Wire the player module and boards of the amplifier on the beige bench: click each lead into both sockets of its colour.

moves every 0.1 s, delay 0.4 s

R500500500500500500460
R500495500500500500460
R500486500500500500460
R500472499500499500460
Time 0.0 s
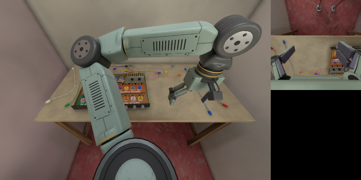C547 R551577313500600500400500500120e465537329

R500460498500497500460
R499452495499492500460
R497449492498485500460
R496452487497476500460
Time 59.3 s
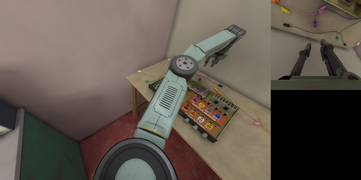C547 R630593405525589538417500555030e542553331

R501522499
R501533499
R501538498500501500500
R500540499
R500537500
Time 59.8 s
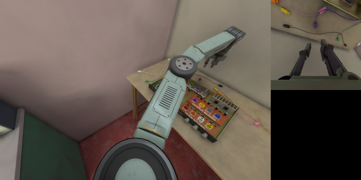C547 R630596405525589538417500555030e542554331

R500531500
R500520500
R500509500
hold
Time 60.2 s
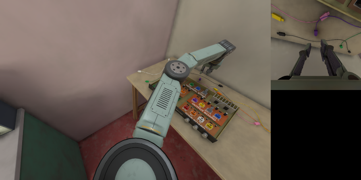C547 R631612404525589537417500556030e539561334

hold
hold
R500502499501500499500
R500504499502500499500
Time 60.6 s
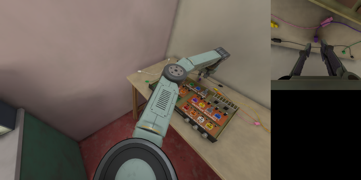C547 R631620404525589538417500556030e538565335

R499507499503500498500
R499509499503500498500
R499510499503500498500
R500509498
R499507499
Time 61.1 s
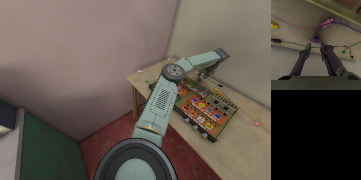C547 R631620404526589539417500556030e536565335

R500504500
hold
R501502500500500500470
hold
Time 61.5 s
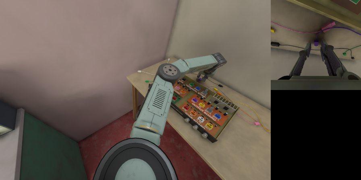C547 R630624403528586542417499556030e532566337

hold
R501502500
hold
hold
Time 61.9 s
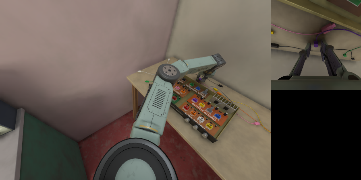C547 R630625404528586542417499556030e532567337

hold
hold
hold
hold
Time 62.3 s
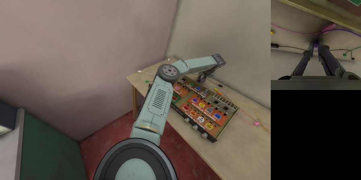C547 R630625404528586542417499556013e533567337

R500492500
R500481500
R500466499500498500500
R499456497500496500500
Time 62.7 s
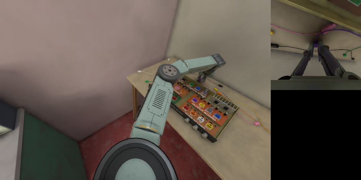C547 R630625404528586542417499556012e533567337

R497450493499491500500
R495451489498485501500
R493456483496477502500
R491466480494471502500
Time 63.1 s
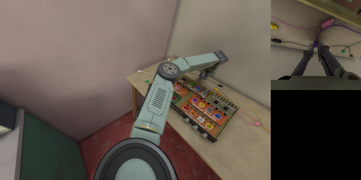C547 R630618403528586543417500555012e532563337

R490481478493467502500
R488492477491465501500
R487499477489464500500
R486500478488463499500
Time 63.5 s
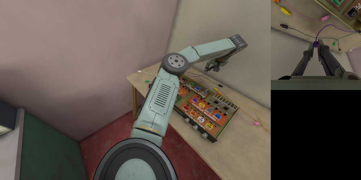C547 R628598399518588545407500536012e536552333

R486501478486463497500
R486501479486465495500
R484501479486465492500
R483500479486465489500
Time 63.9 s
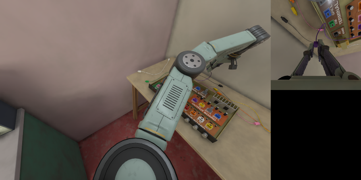C547 R624592390497593537401501489012e545548327

R482500479486464486500
R481500479487464483500
R480501478488465480500
R480501476490466477500
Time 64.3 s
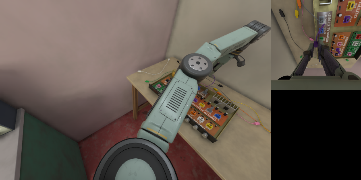C547 R618592380491599514420501440012e547549326

R480501475493466475500
R480501474496466474500e411519506
R480502473500466473500e414518497
R481503473503467472500e424515490
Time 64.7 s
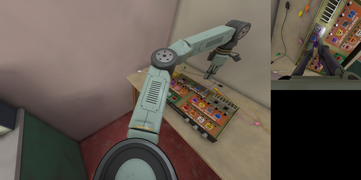C547 R610593371512599497461502408012e521550338

R483505472506469472500e436511486
R485508473508472475500e454514488
R489516477508477480500e475524495
R493524482507483484500e491534499
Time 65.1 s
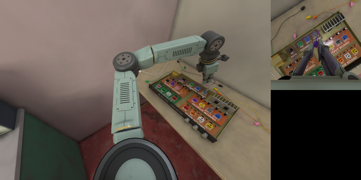C547 R602593361547588508511503401012e486557341

R496529490505489490500
R498531496502494495500
R500526499
R500521499
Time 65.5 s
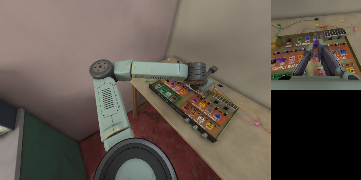C547 R595597350565565540550502414012e466564337

R500511500
hold
R500501501
hold
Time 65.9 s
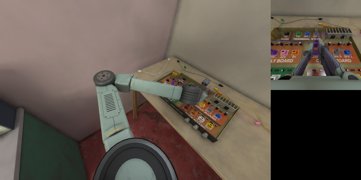C547 R594608347566556549559500420012e465576337

R500500500
hold
R499501500501500500500
R498503500
R497506500501500499500
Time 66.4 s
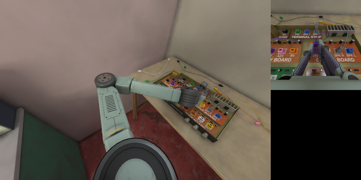C547 R594611347566557549559500420012e465578337

R498508500
R499509500e500503498
R500507500
R500506500
R500506500
